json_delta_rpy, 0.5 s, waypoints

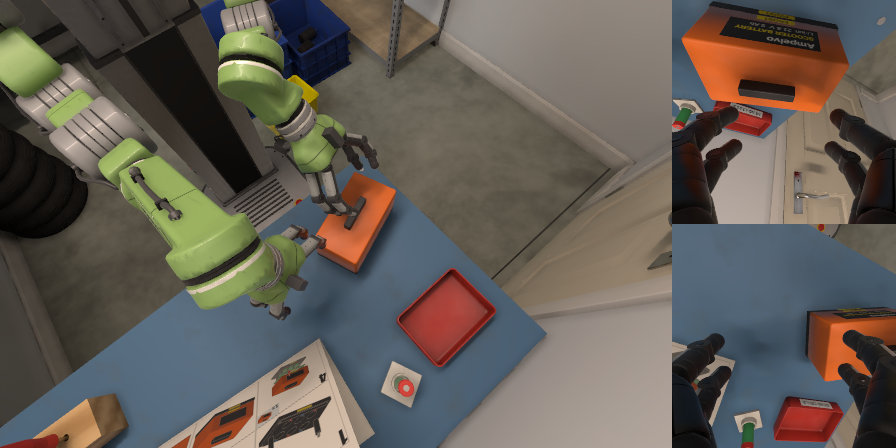R 595 -46 144, -8 16 -98, -39 90 18, 112, tips 18 -64 146, 18 64 146, -18 64 146, -18 -64 146. L 541 131 169, 50 26 -82, -50 86 -3, 86, tips 18 51 147, 18 -51 147, -18 -51 147, -18 51 147. Base. Camera 754 -31 675, -32 17 -93, 61 79 -7

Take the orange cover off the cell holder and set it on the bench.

{"right": {"position": {"x": 17.1, "y": 5.8, "z": -25.0}, "rotation": {"roll": 2.6, "pitch": -7.1, "yaw": 35.8}, "thumb": {"thumb_x": 0.0, "thumb_y": -0.1, "thumb_z": 0.0}, "index": {"index_x": 0.0, "index_y": -0.3, "index_z": 0.1}, "middle": {"middle_x": 0.0, "middle_y": -0.3, "middle_z": 0.1}, "ring": {"ring_x": 0.0, "ring_y": 0.3, "ring_z": 0.1}}, "left": {"position": {"x": 8.2, "y": -18.9, "z": 2.0}, "rotation": {"roll": 2.3, "pitch": 0.6, "yaw": -7.0}, "thumb": {"thumb_x": 0.0, "thumb_y": 0.1, "thumb_z": 0.0}, "index": {"index_x": 0.0, "index_y": -0.3, "index_z": 0.0}, "middle": {"middle_x": 0.0, "middle_y": -0.3, "middle_z": 0.0}, "ring": {"ring_x": 0.0, "ring_y": 0.3, "ring_z": 0.0}}, "base": {"forward": 0.1, "left": -0.2, "turn_left": 0.0}}
